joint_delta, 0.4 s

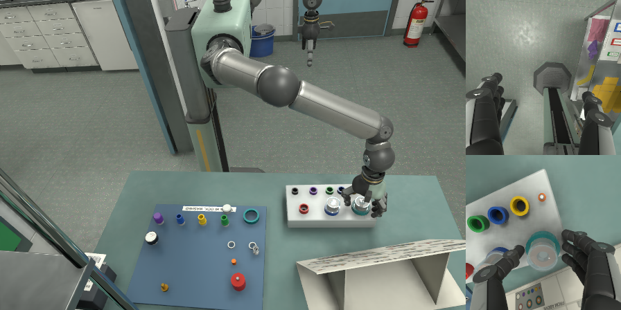R joints -60 127 26 77 -55 28 124, 536 -535 76, -2 4 -100, 98 -21 -2, 63, tips 0 -41 145, 23 38 147, 0 39 147, -23 39 146. L joints 130 39 -110 135 -73 26 -85, 380 155 236, 0 0 -100, 0 -100 0, 126, tips 0 76 145, 23 -74 147, 0 -74 147, -23 -74 147. Torso joints 770. Base. Camera 312 -1157 945, -19 68 -71, 98 14 -12

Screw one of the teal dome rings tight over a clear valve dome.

R521524442505549529267499t500501500i500500500m500500500r500500500 B500500500
